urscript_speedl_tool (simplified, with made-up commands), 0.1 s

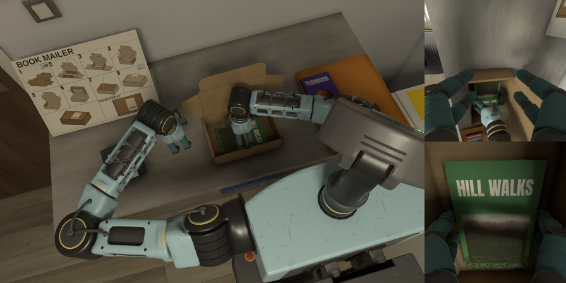R 8 1078 545, 0 100 0, 25 0 -97, 112, tips 19 -63 132, 19 65 132, -19 65 131, -19 -63 132. L -178 899 466, 6 96 28, -32 -25 92, 58, tips 19 37 131, 19 -37 131, -19 -36 131, -19 37 131. Base. Camera 1977, -8 90 44, 100 9 0

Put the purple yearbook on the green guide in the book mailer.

right: speedl(in_tool([0.000, 0.000, 0.000, 0.00, 0.00, 0.00]), a=5)
right: rq_move(0)
right: set_thumb([0.000, 0.000, 0.000])
right: set_index([0.000, 0.000, 0.000])
right: set_middle([0.000, 0.012, -0.001])
right: set_ring([0.000, -0.010, 0.000])
left: speedl(in_tool([0.000, 0.000, 0.000, 0.00, 0.00, 0.00]), a=5)
left: rq_move(122)
left: set_thumb([0.000, 0.000, 0.000])
left: set_index([0.000, 0.000, 0.000])
left: set_middle([0.000, 0.000, 0.000])
left: set_ring([0.000, 0.000, 0.000])
set_base([0.000, 0.000, 0.00])
